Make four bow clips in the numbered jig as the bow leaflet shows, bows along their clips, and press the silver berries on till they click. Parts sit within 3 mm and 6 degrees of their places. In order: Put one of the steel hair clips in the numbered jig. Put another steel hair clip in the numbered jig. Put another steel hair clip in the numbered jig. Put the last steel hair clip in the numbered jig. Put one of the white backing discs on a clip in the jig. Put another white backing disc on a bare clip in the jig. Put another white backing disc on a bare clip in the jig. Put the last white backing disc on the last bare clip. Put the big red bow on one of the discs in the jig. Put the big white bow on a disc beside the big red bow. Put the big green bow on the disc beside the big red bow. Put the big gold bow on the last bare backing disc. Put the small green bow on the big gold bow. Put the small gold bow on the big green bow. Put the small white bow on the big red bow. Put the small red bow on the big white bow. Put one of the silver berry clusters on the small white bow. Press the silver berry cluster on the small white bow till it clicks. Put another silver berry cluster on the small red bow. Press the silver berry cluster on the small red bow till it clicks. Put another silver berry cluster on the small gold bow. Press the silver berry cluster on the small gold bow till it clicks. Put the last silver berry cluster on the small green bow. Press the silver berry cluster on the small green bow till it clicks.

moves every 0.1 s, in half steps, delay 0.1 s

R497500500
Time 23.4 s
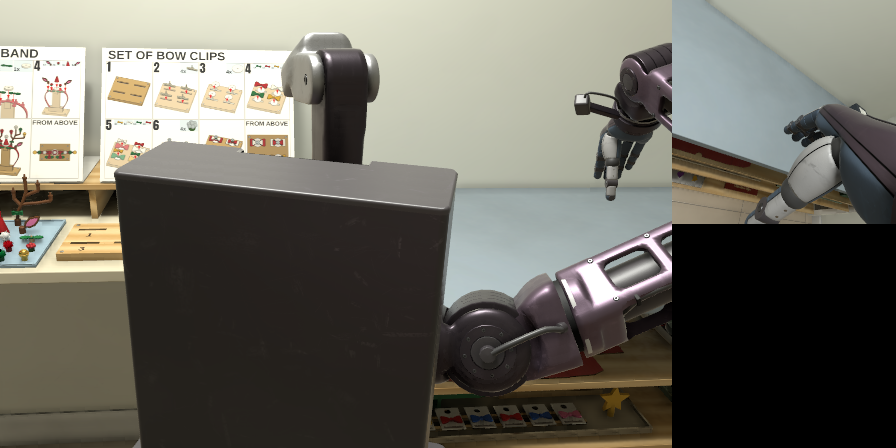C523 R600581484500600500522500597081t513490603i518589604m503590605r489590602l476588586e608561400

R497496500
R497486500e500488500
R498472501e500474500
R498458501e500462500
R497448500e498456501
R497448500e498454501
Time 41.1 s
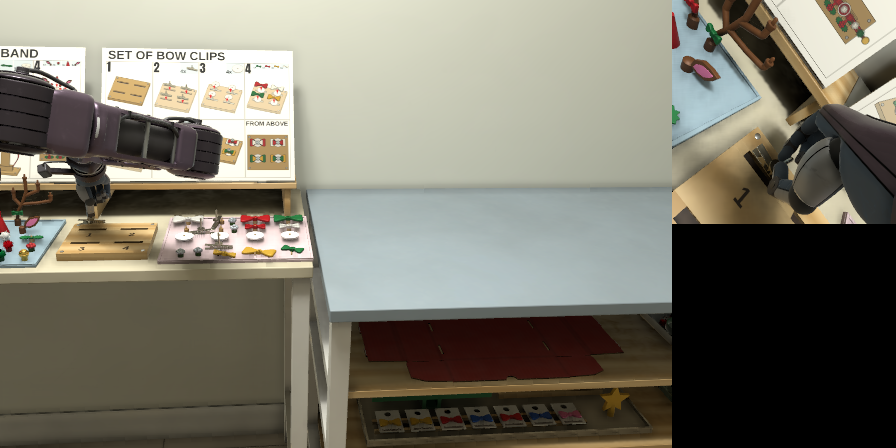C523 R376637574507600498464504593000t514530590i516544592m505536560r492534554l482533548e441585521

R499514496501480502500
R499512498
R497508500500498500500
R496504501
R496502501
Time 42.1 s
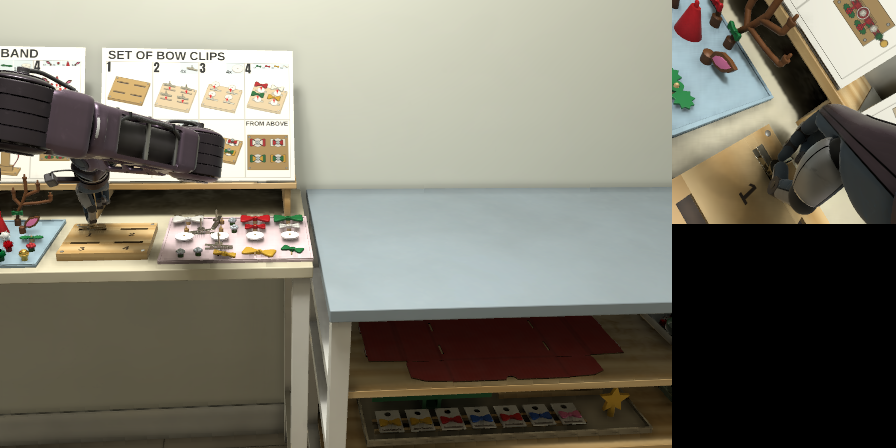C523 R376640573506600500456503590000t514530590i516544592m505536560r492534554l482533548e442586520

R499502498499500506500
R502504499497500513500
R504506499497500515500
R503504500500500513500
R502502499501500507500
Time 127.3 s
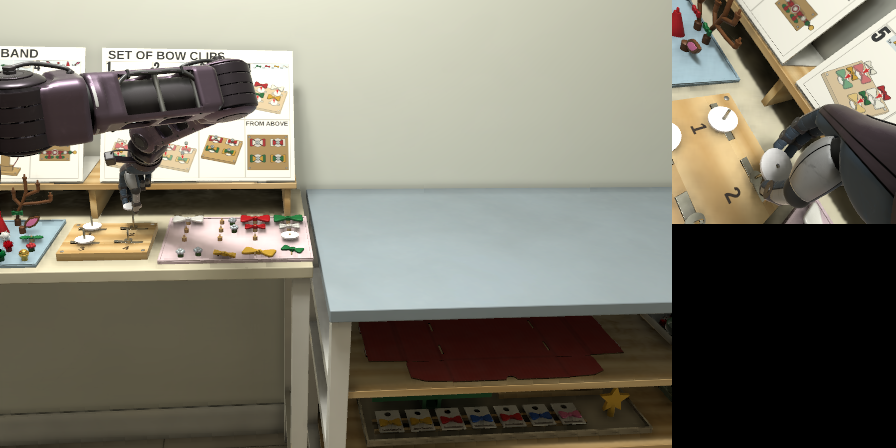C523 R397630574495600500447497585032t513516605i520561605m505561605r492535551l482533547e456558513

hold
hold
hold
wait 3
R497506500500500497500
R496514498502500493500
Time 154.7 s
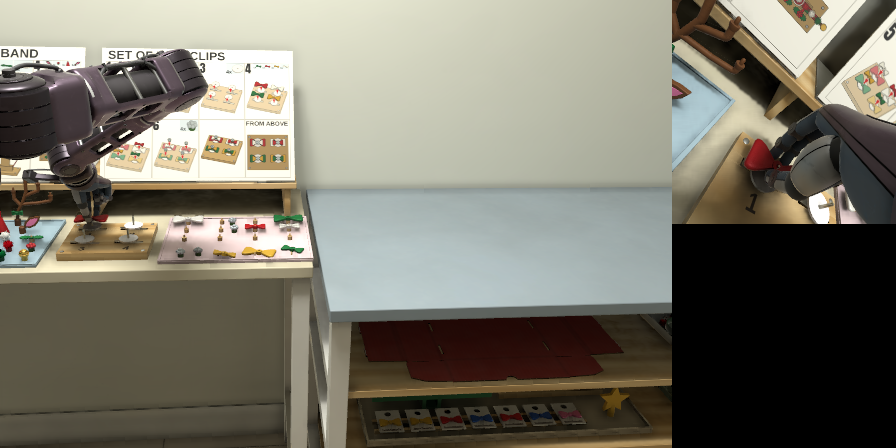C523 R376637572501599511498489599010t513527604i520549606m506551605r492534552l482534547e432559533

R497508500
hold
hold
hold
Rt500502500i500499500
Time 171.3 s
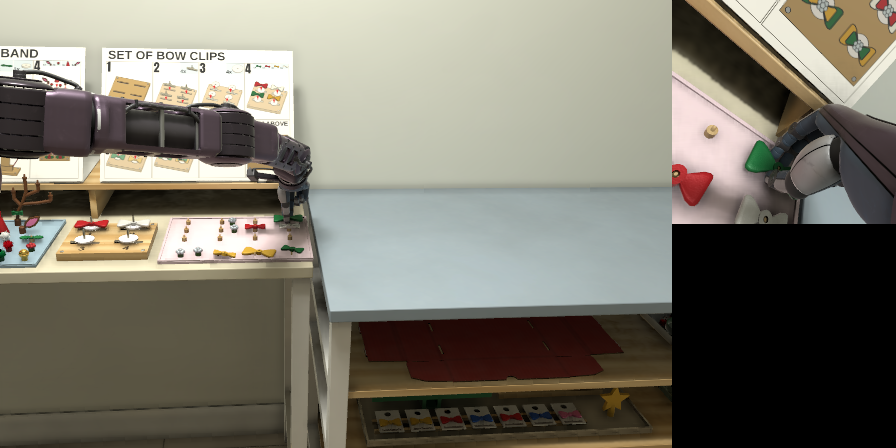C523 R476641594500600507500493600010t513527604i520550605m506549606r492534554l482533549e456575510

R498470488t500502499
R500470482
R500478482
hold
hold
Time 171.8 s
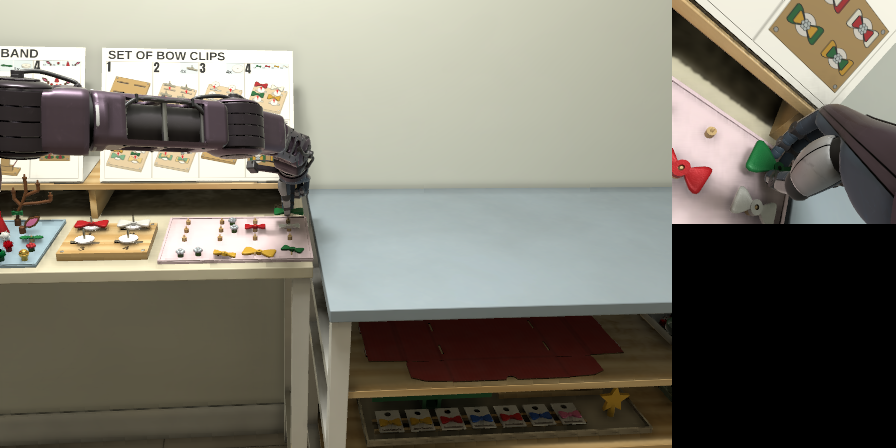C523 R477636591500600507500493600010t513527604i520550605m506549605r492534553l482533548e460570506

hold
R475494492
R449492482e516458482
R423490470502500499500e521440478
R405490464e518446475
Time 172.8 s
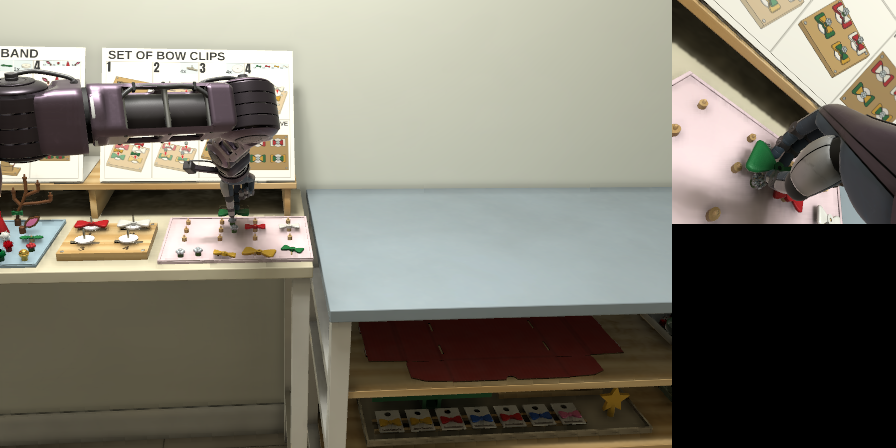C523 R443633579501600508500492600010t513527604i520550605m506549605r492534553l482533548e466562497

R394490463
R393490461
R393490464502500499500
R393490464e483516530
R393490464e478514539
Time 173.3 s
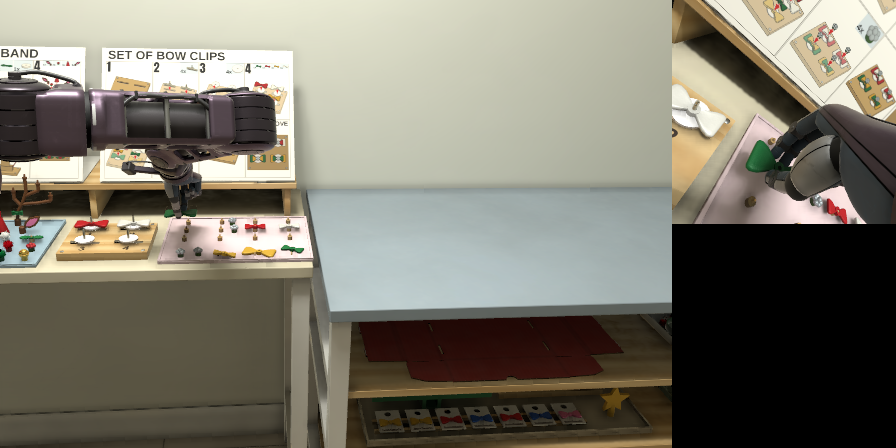C523 R417631569501600510500490600010t513527604i520550605m506549605r492534553l482533548e465567499

R391490462500498500500e470514548
R391494462e465510558
R394490463502498499500e454512564
R394490463e445506571
R402492466e437490575
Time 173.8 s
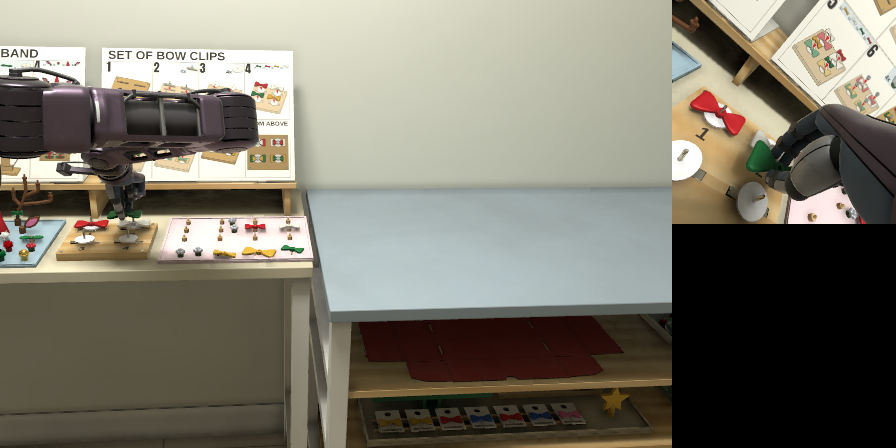C523 R391629560502599510499490599010t513527604i520550605m506549605r492534553l482533548e454570514

R416494471e435476572
R438498478e442470558
R458502483500500500500e452466545
R478504492e470472527
hold
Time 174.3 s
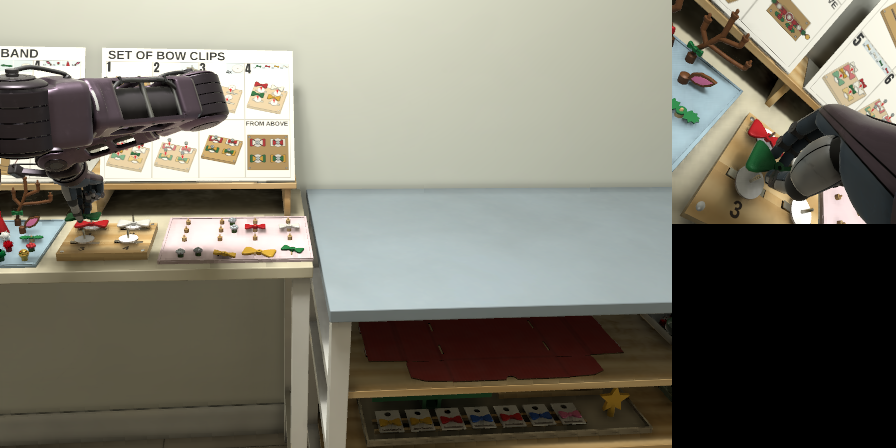C523 R377628555501599511499489599010t513527604i520550605m506549605r492534553l482533548e441564527

hold
hold
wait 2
R500500500
hold
hold
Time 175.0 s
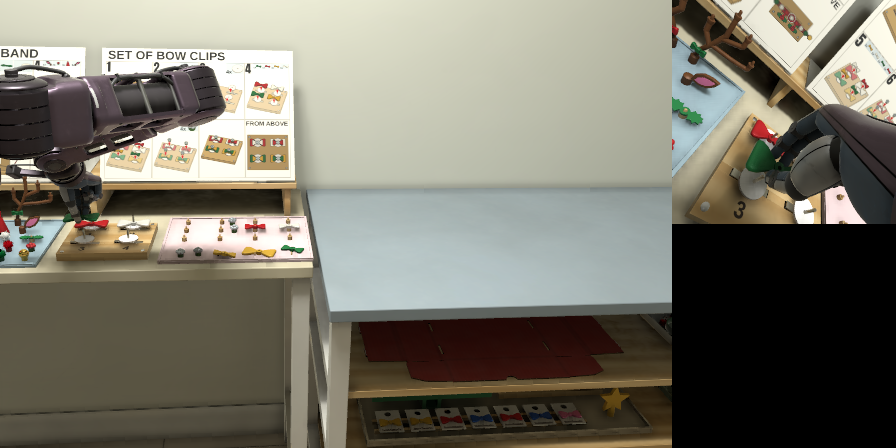C523 R378629555501599510499490599010t513527604i520550605m506549605r492534553l482533548e441563527

hold
R497500500
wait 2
R496508498499500498500e494498505
R496516498497500500500e491494508
R496520498496500501500e491492508
R499518498496500501500e494494505
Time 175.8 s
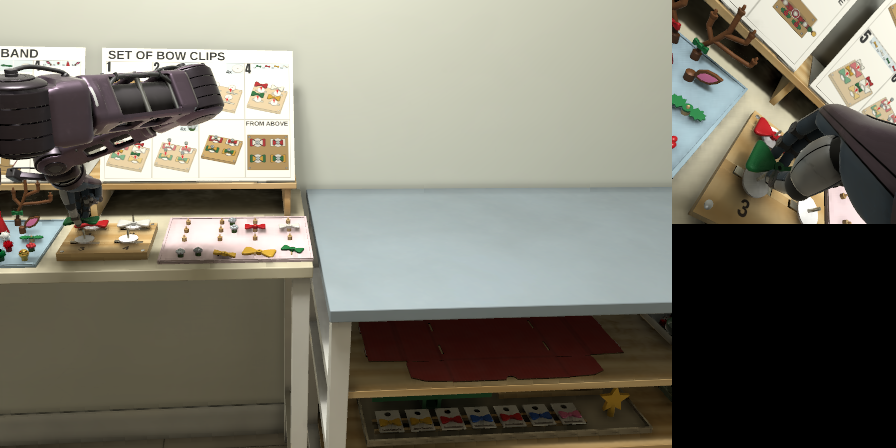C523 R377631555501600509498491600010t513527604i520550605m506549605r492534553l482533548e439563528

R500514500
R500510503
R500508503
R500506503
R500506500
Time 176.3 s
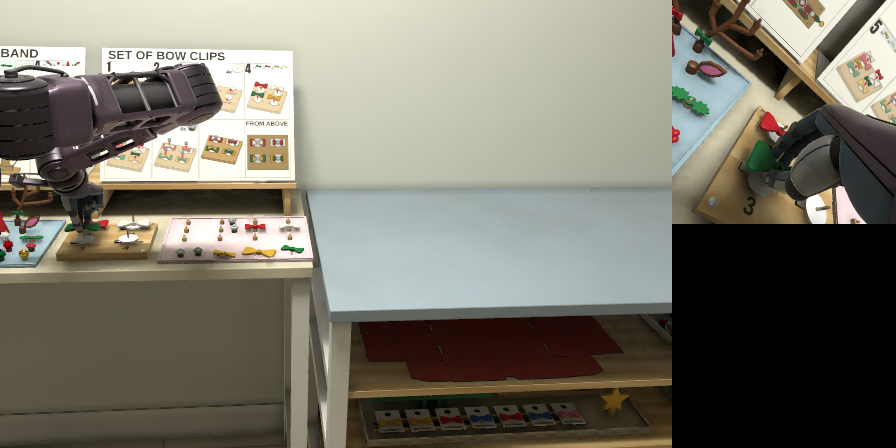C523 R378634556501600508499492600010t513527604i520550605m506549605r492534553l482533548e439563528

hold
hold
R497500500
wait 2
R496508498
R496516498
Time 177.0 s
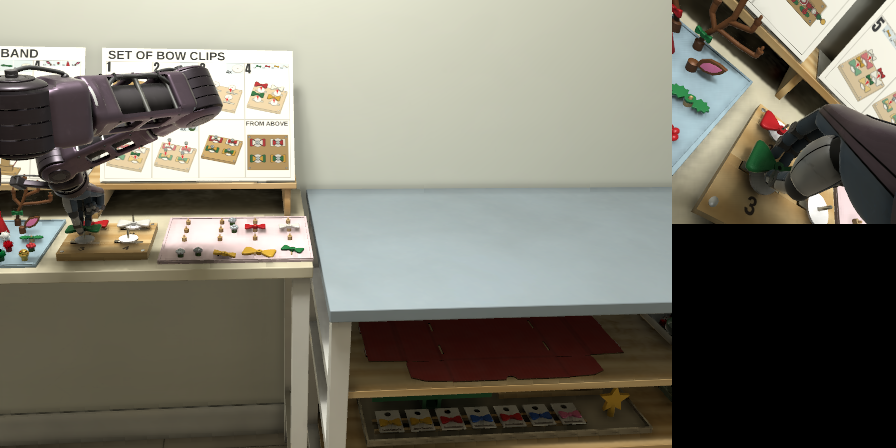C523 R378635556501600508499492600010t513527604i520550605m506549605r492534553l482533548e439564528

R499518498
R500514500500502500500
hold
hold
hold
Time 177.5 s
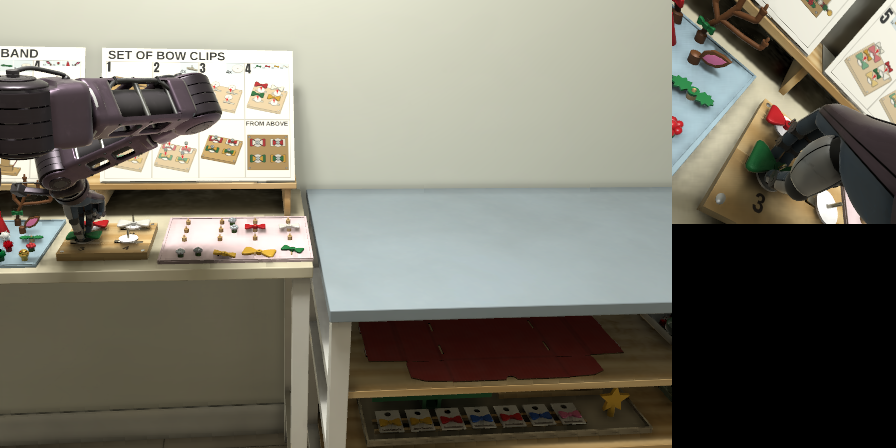C523 R378638555501600508499492600010t513527604i520550605m506549605r492534553l482533548e439567528

Rt500502500i500499500r500500499l500501499
Rt500501500i500499500m500499500r500500499l500500499
Rt500499500i500501500m500501500r500500501l500500501
Rt500497500i500504500m500504500r500500501l500499501
Rt500496500i500505500m500505500
Rt500497500m500506500
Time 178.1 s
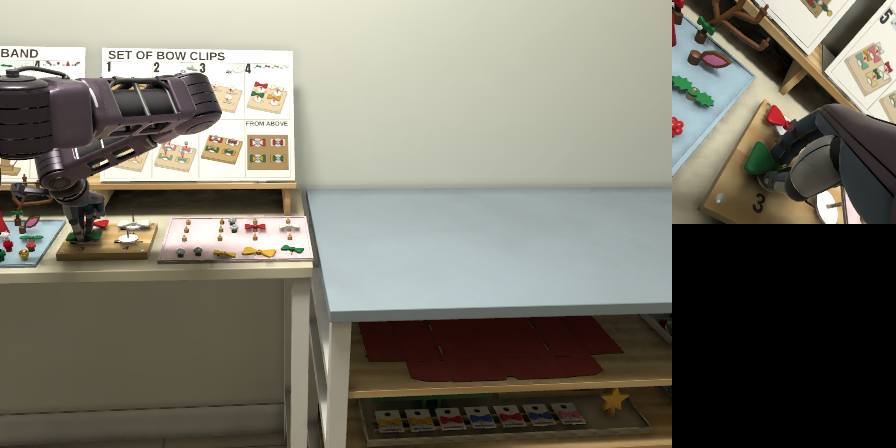C523 R378638555501600508499492600016t513524604i520553605m506552605r492534554l482532549e439567528

Rt500499500r500500501
Ri500501500l501500501
Ri500501500r500500501
Rr500500501
Rt500499500m499500500
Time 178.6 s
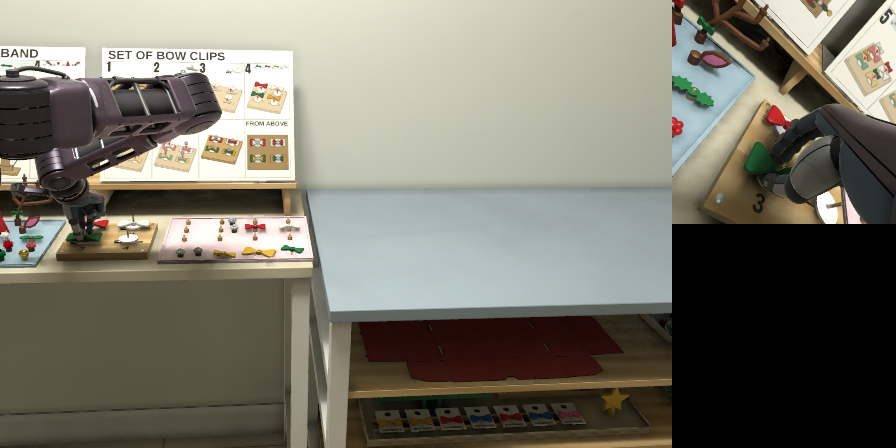C523 R378638555501600508499492600020t513523604i520556605m506556605r492534555l482532550e439567528

hold
hold
hold
R497486500
R497474500e500476503
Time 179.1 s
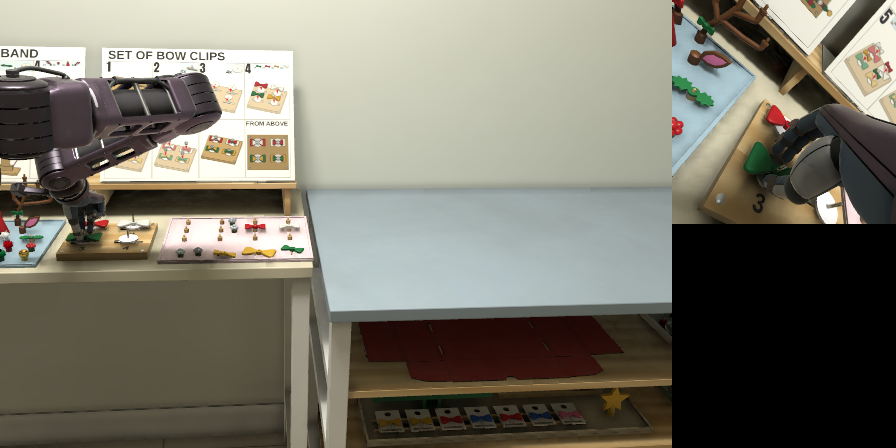C523 R378637555501600508499492600021t513522604i520556605m505556605r492534555l482532550e439566528

R497476500
R499488498499500498500
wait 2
R497500500
Rt500499500i500502500m500499500
Rt500493502i499510502m500493495
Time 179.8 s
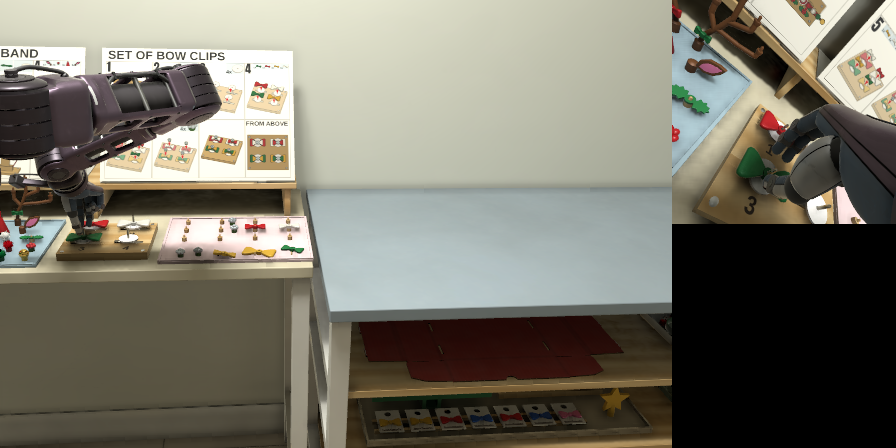C523 R377634555501600507499493600022t513522604i520556605m505556605r492534555l482532550e439563529

Rt500481502i497521502m499484481
Rt500473499i494527499m500483468
Rt500475497i494522496m501488468
Rm501496480
Rm500500489
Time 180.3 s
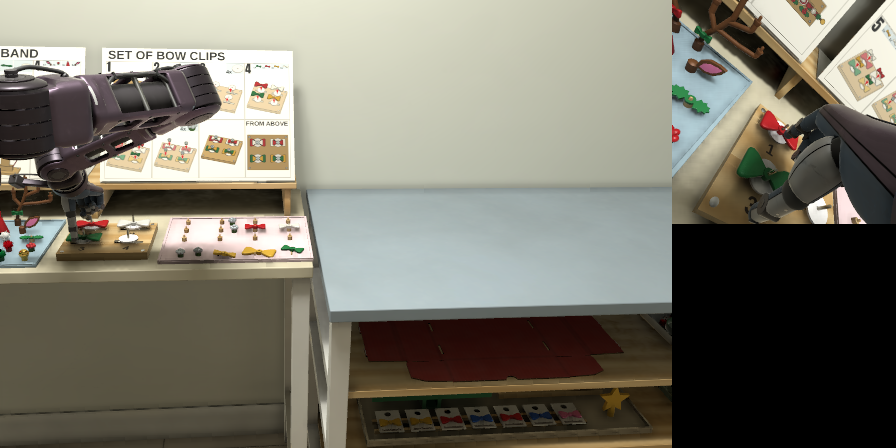C523 R377634555501600507499493600057t512492604i513586605m505536568r492534555l482532550e439563529

Rm500500494
Rm500500497
hold
R510500500t500508501i499493498
R527500498t500512497i499488491
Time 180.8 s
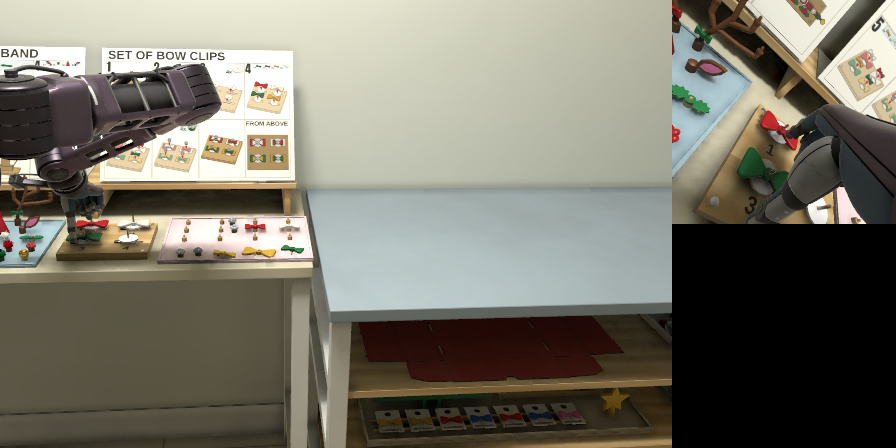C523 R378634555501600507499493600057t512491604i513584605m505536563r492534555l482532550e439563528

R550502498500502500500t500513493i500488490
R570502497498504501500t500512487i501491488e560484453
R586502497498506501500t500511489i501490493e564482442
R591502495497506500500t501511493i501490496
R593502496497506500500t501511497i501490499e570500419
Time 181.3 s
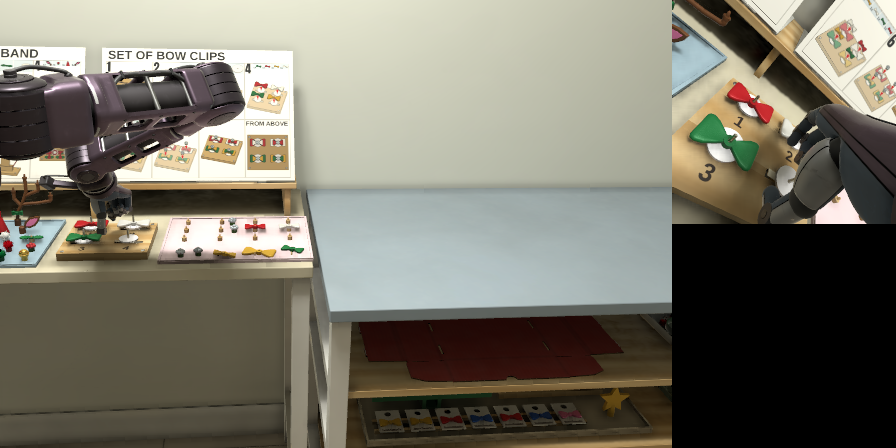C523 R396635555501600506503494600025t513512591i513564591m505536563r492534555l482532550e453560517

R593504496497506500500t502511499i501495500e568510410
R594504495498506501500t501508500i501495500e559512408
R594502495498506501500t499498500i500499500e547500415
R593502496498508501500t500501499i501493498m500500498r500500499l500501499e539506416
R594502498497508500500t500499500i500498500m500500499r500500501l500501500
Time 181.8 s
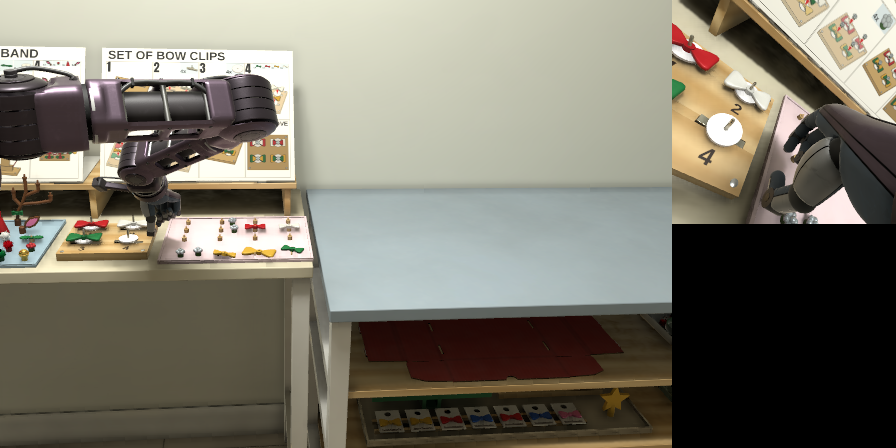C523 R419636554500600504508496600014t514520590i515556591m505536562r492534555l482532549e467561495

R594504495497508500500t501503500m500500501r500500501
R594502498497506500500t500503500i500498500m500500501r499500500
R593502496497506500500t500508497i501492497m500500498r500500498l500500498e516498440
R593502496497506500500t500501500i500501500m500501500r499500500l500500501
R594504495497506500500m500500501r500500501
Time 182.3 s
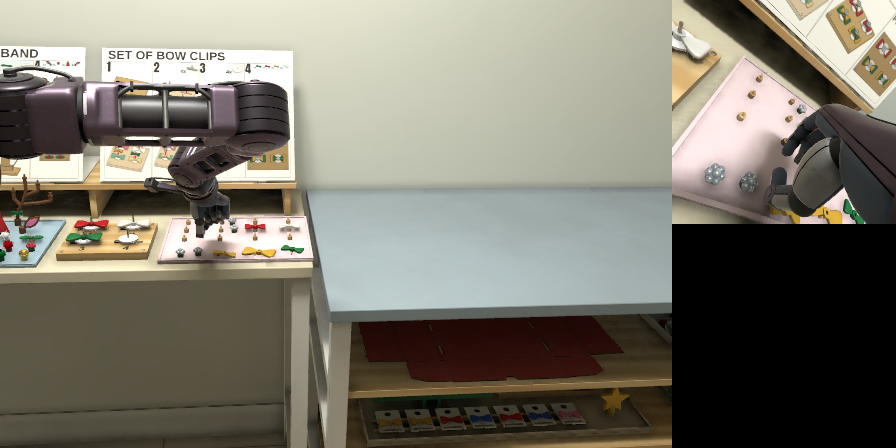C523 R443637553500600501514499599004t514526589i515551590m505536561r492534554l482533549e472560480

R593502496500506500500i499505502l500500501e507500458
R586502497500506500500t500498501e505504468
R577502496
R557508497499502498500
R534518498499502498500
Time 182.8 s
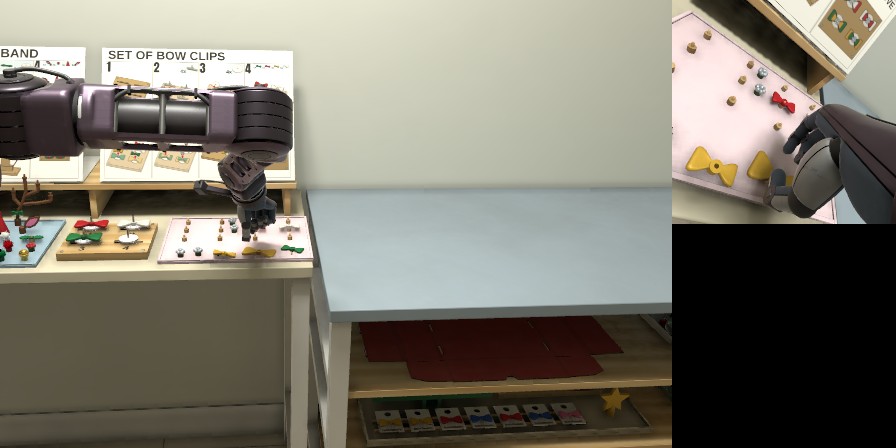C523 R463638553500600501517499599010t514523591i514555591m505536563r491534556l482533550e473560473

R516518500
R506512501
R500502500500500500500
hold
R497498500
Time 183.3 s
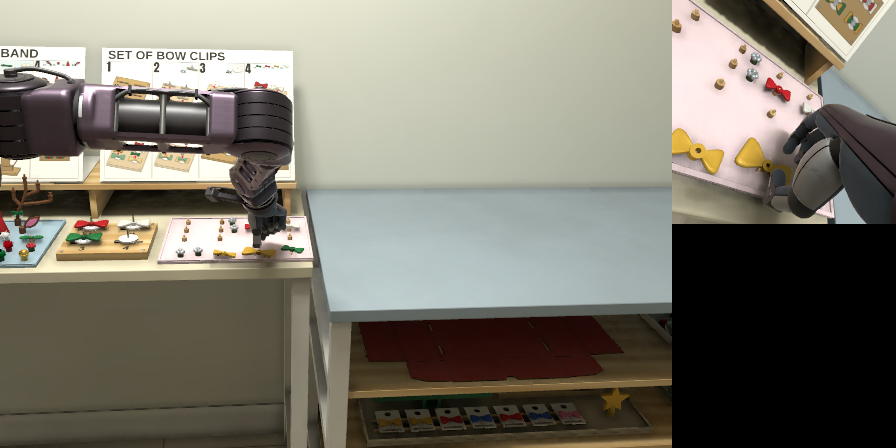C523 R466641553500600500518500598010t514523591i514555591m505536563r491534556l482533550e473561474

R497502500
R498512501
R498520501500498500500
R498522501
R497520500
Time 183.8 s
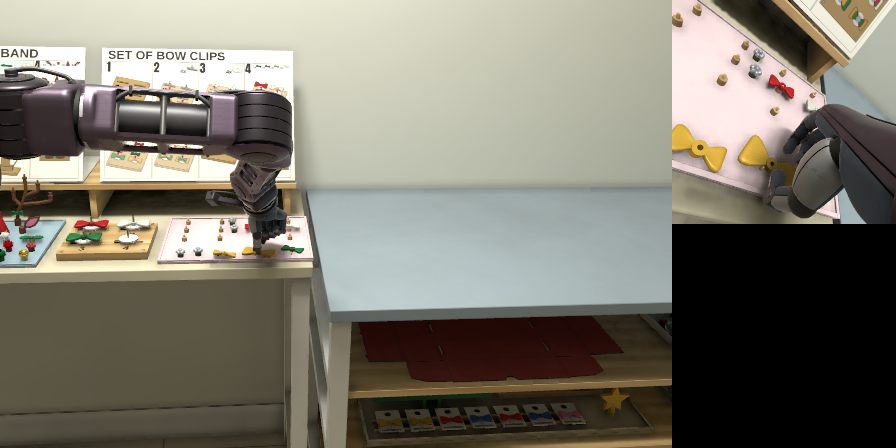C523 R466644553500600500517500599010t514523591i514555591m505536563r491534556l482533550e473562476

R498514501
R497510500
R497506500
hold
hold
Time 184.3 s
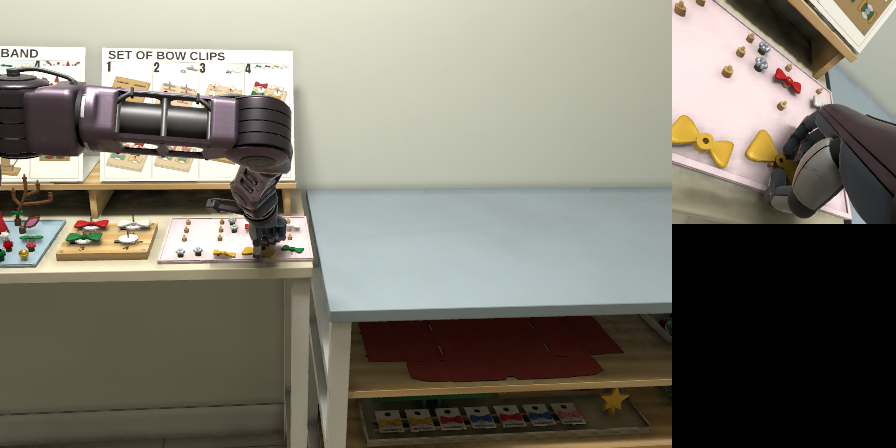C523 R466647553500600500517500599010t514523591i514555591m505536563r491534556l482533550e472564476

hold
hold
Rt500505500i500495500
hold
Ri500495500
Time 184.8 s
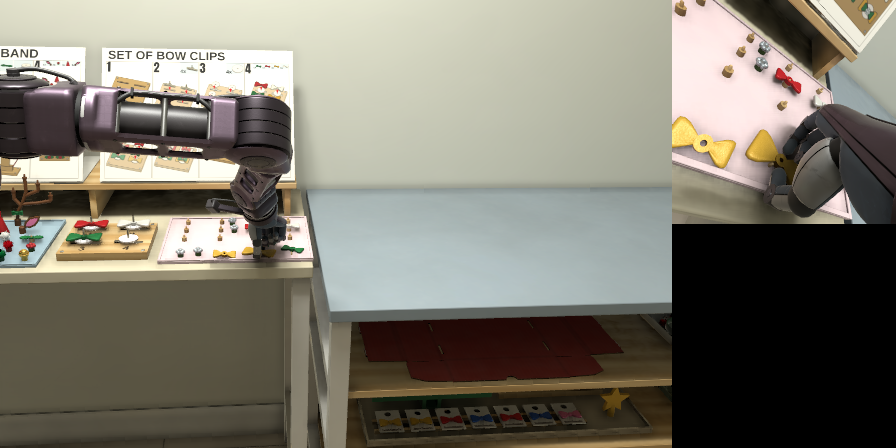C523 R466647553500600500517500599005t514526591i515552592m505536562r491534556l482533550e472564476

Ri500495500
Ri500495500
Rt500496500i501495500
Rt500499499i500499499m500500499r500500499
Rm500500498r500500498l500500499
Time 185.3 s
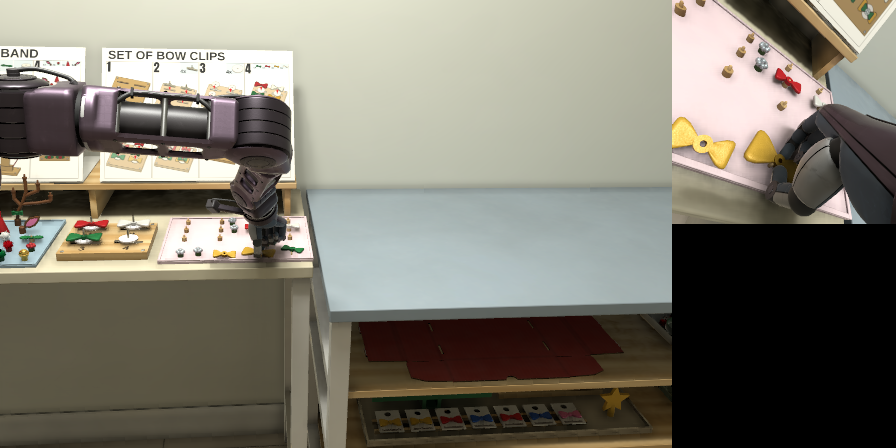C523 R466646553500600500517500599004t514526591i515548592m505536562r491534556l482533550e472564476

R499494498t500503499i500498499r500500497l500500498
R497482500m500500498
R497474500m500500498l501500498
R497470500t501502500r500501499
R500476500
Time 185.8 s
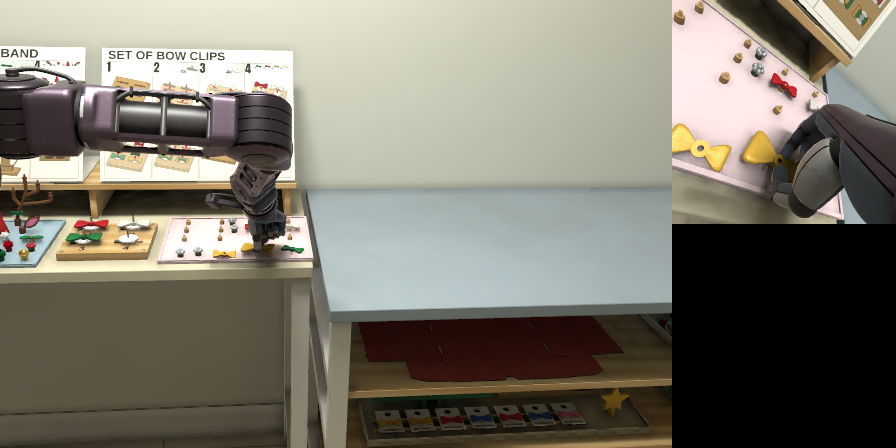C523 R466643553500600500517500599002t514527590i515547592m505536559r492534553l482533547e473562475

Rt501503499i501498499m500500499e501502492
hold
hold
R497498500
R493498501
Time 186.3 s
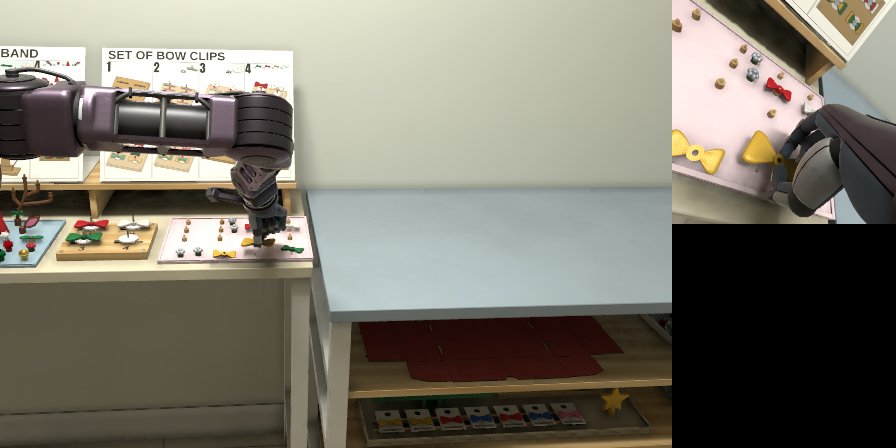C523 R466641553500600500517500599002t515527590i516547592m505536558r492535552l482533547e473562474

R473494502500498500500
R444492505500496500500
R415488507500492500500
R395484508500490500500
R385482509500488500500
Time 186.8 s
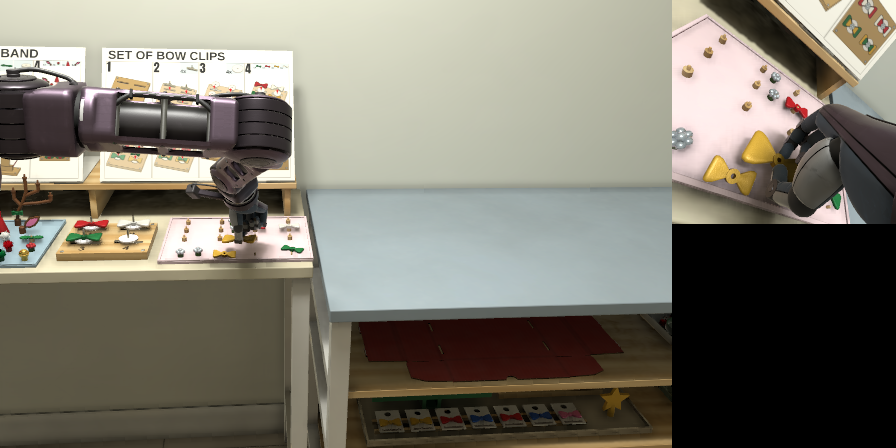C523 R451639554500600500512500599002t515527590i516547592m505536558r492535552l482533547e472564476

R381482510501488502500e490506547
R383482509501488502500e486504555
R383482509501486502500e483504561
R381482510500486500500
R384482510500486500500
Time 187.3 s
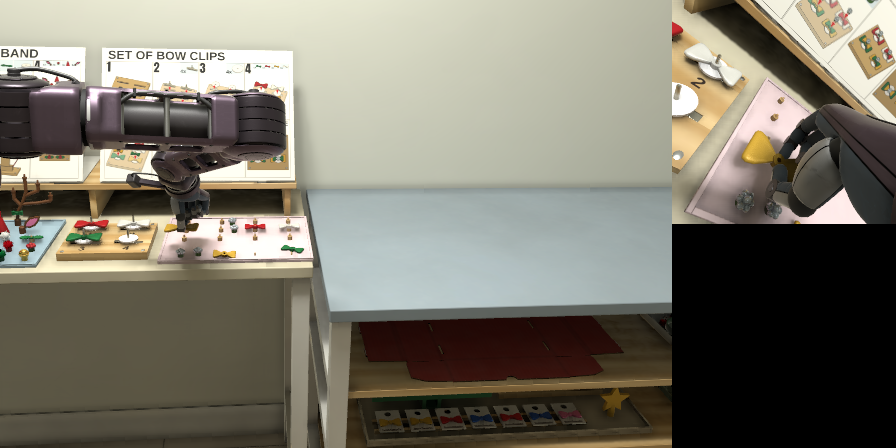C523 R422634556499600501502499600002t515527590i516547592m505536558r492535552l482533547e469565490

R393484508498488501500
R406486505500492503500e468504565
R426494504501494502500e471508553
R449498504
R474502503500498500500
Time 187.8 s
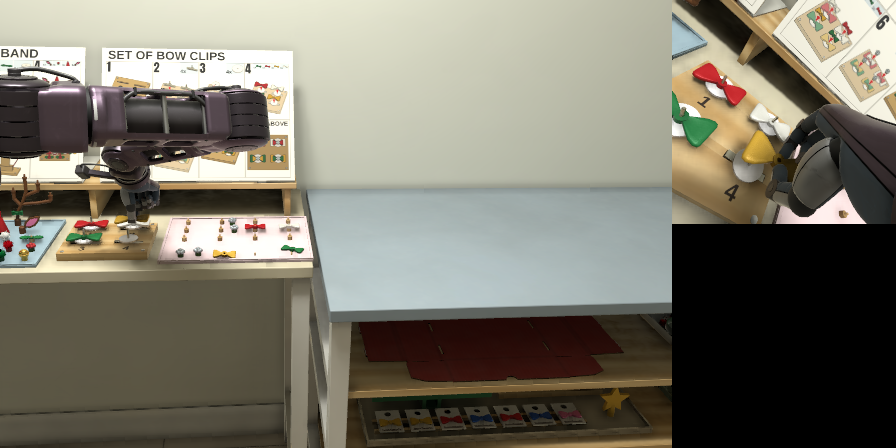C523 R402632558499600501495499600002t515528590i516547592m505536558r492535552l482533547e461568505

R490500500
hold
hold
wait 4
R497512497504504499500
R499522496509508498500
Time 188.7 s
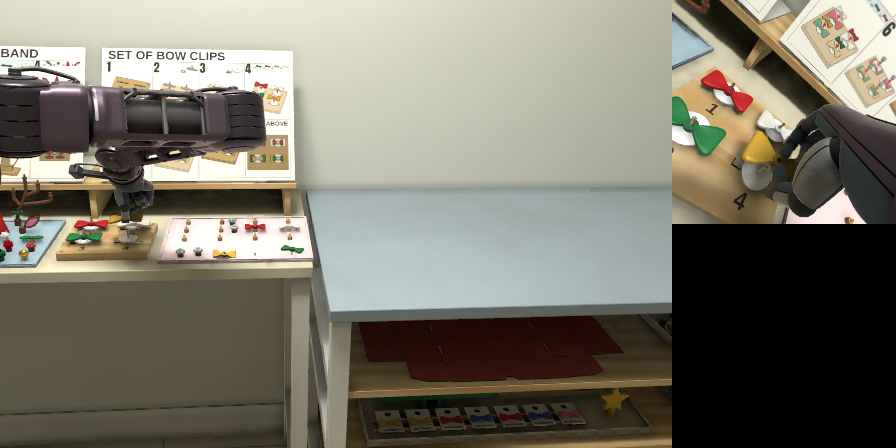C523 R401633558499600502495498600002t515528590i516547592m505536558r492535552l482533547e461569505

R497520497
R498512501
R500508503
R501508502
R500506500
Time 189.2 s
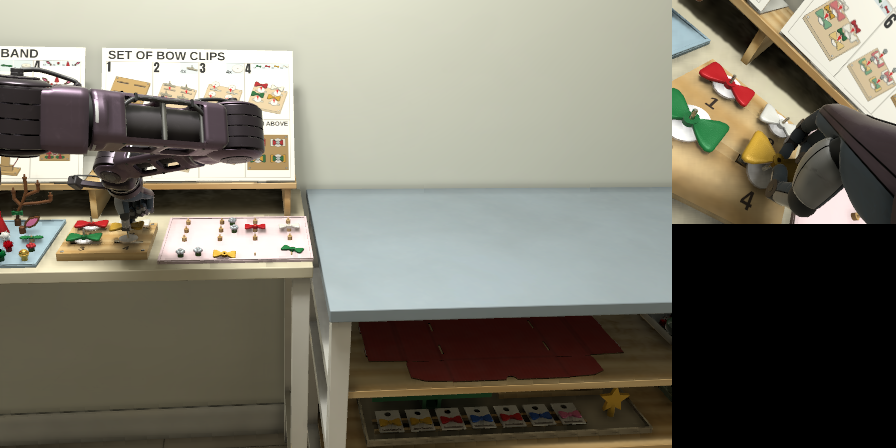C523 R401637558499600504498496600002t515528590i516547592m505536558r492535552l482533547e460572505

hold
R496500498
hold
R497500500
hold
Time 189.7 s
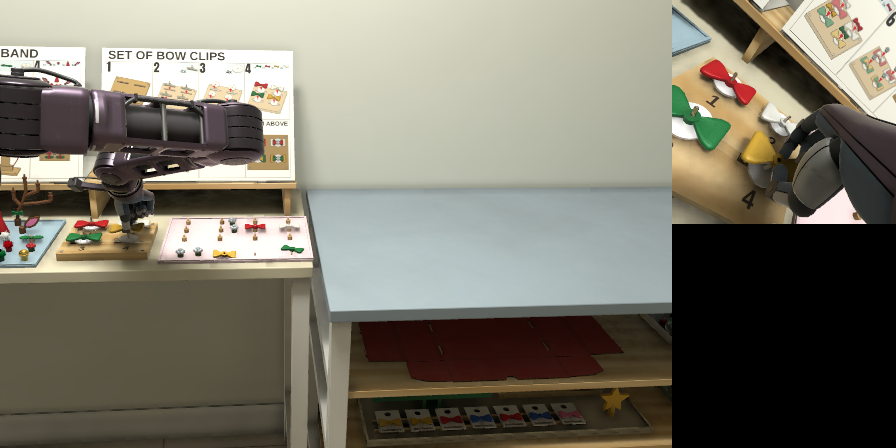C523 R401637558499600504498496600002t515528590i516547592m505536558r492535552l482533547e460573505

hold
R499510498
R499518498
R496522498
R497516500
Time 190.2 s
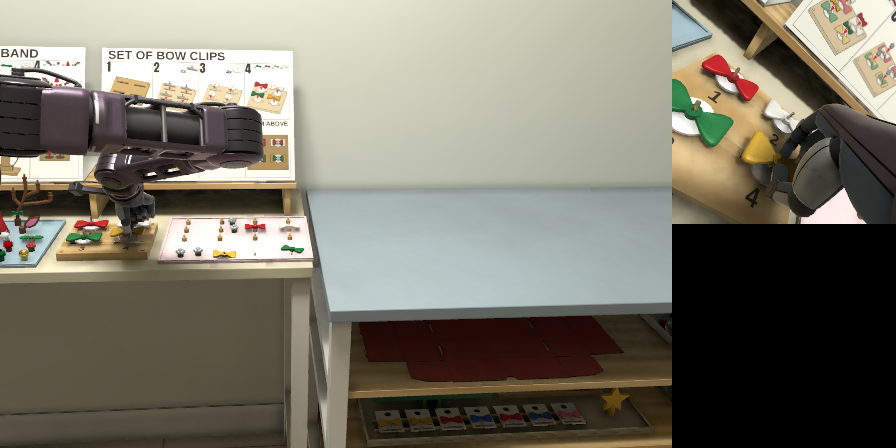C523 R401640558499600504498496600002t515528590i516547592m505536558r492535552l482533547e460575505

R497510500
hold
hold
hold
Rt500501500
Rt501500500i500499500
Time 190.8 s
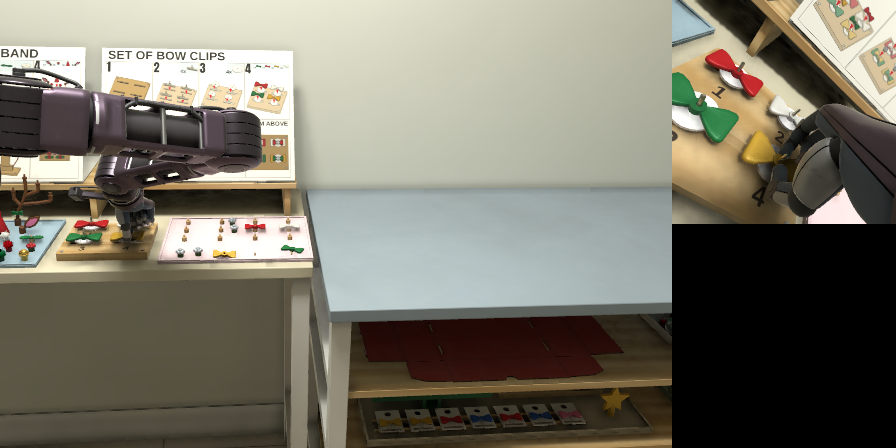C523 R401641558499600504498496600002t515527590i516547592m505536558r492535552l482533547e459576505

Rt500498500i500502500
Rt500496500i500505500
Rt500495500
Rt499498500i499505500m500500501r500500501l500500501
Rt500501500m500500502r500500502
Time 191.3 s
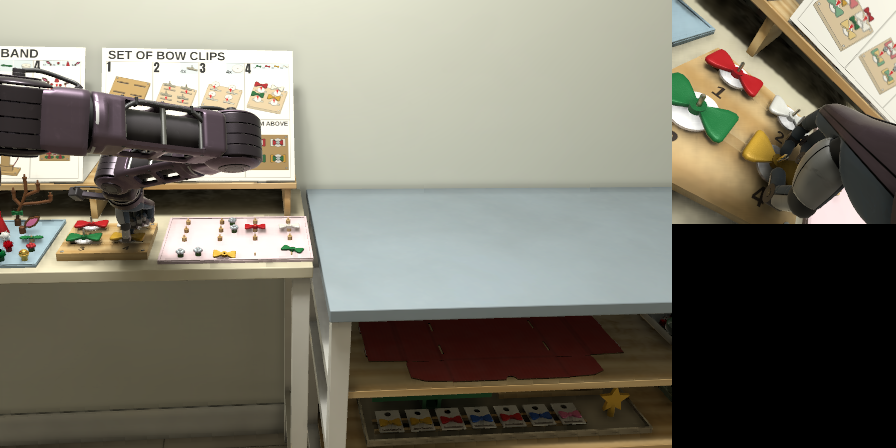C523 R401641558499600504498496600009t515523590i516552592m505536558r492535552l482533547e459576505

Rm500500503l500500501
Rt500501500m500500503r500500502l500500501
Rl500500501
Rl500500501
Rr500499501l500500501
hold
R500498500t500494500i499506499
R504498499t499488500i498512499
R510496500499500498500t499490500
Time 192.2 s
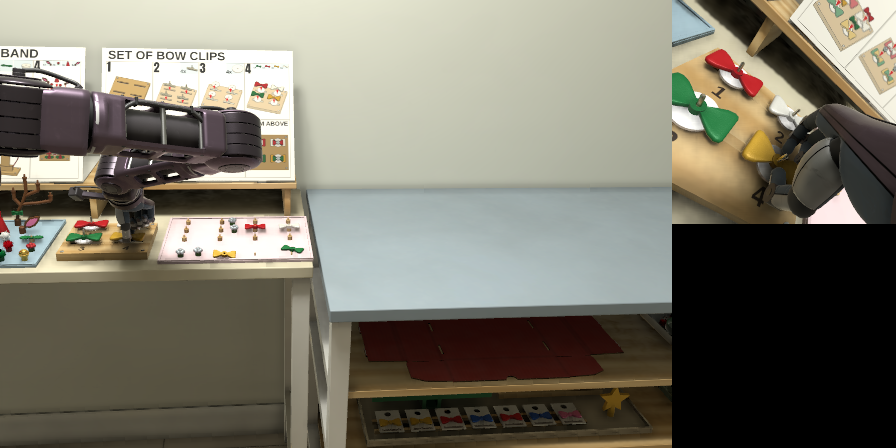C523 R401641558499600504498496600013t515521590i515557591m505536562r492533556l482533550e460575505

R514494499496500498500t499493500e507482496
R518492500494500499500
R518492500494500499500
R517496499
R512502498
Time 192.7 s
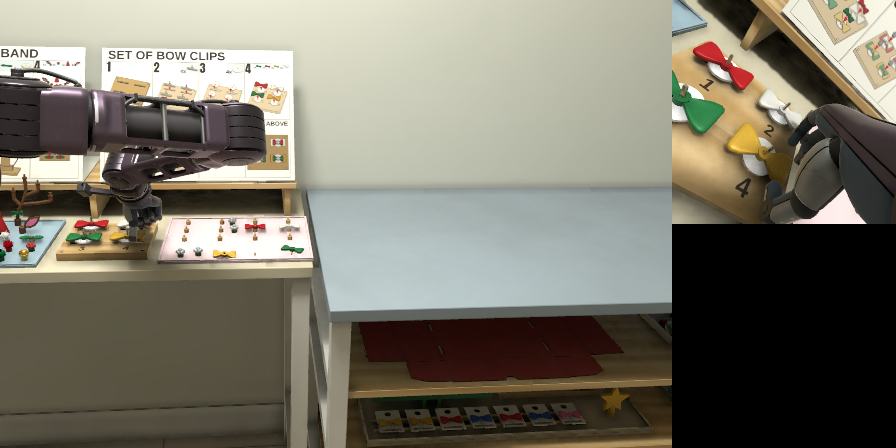C523 R405640558500600501498499600026t513512591i513566591m505536562r492533556l482533550e462572503

R504508499499500498500
R500510500
R498508501
hold
hold
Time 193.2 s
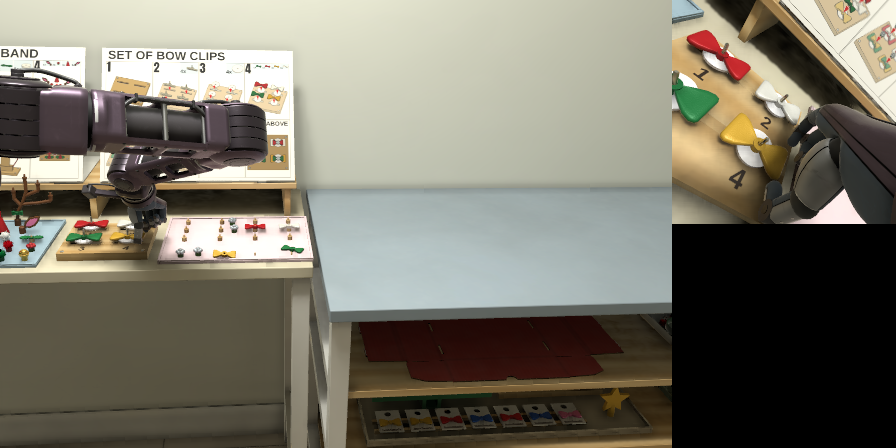C523 R407642558500600500498500600026t513512591i513566591m505536562r492533556l482533550e462573503

hold
Rt500505500i500495500
hold
hold
Ri500495500
hold
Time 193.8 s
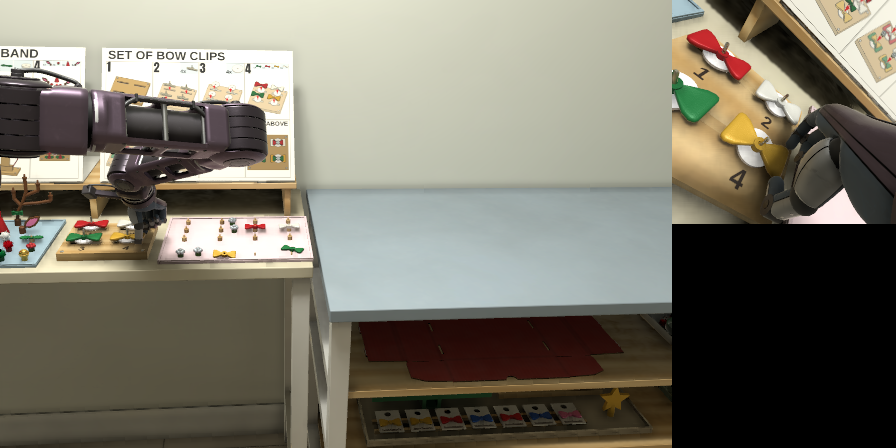C523 R407642558500600500498500600019t513517591i514561591m505536562r492533556l482533550e462573503

Rt501502500i501495500
Rt501503500i500500501
Rt500501500i500499500r500500499
R497500500500498500500i500499499m500500499r500501498l501500499
R497500500500494500500t500501499i501496498m500500498
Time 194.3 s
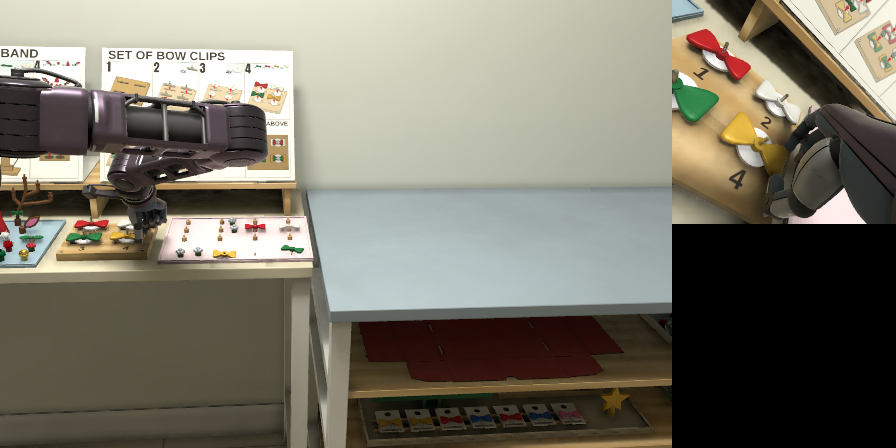C523 R407642558500600500498500600017t513518591i514559592m505536562r492534555l482533549e462572503

R498500501500490500500i500497499r500500498l500500498
R497500503500488500500m500500498
R497500503500490500500r500500499
hold
hold
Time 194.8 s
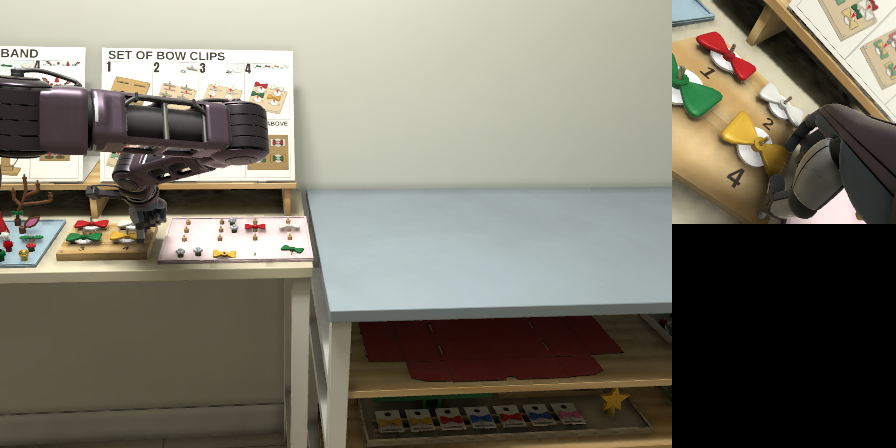C523 R407642558500600500490500600016t513518590i514558591m505536559r492534553l482533547e462571502

hold
Ri500499500
Rt499500500i500499500
Rt500498500i500502500
Rt500495501i500504500
Rt499492501i499509500m500500501r500500501l500500501
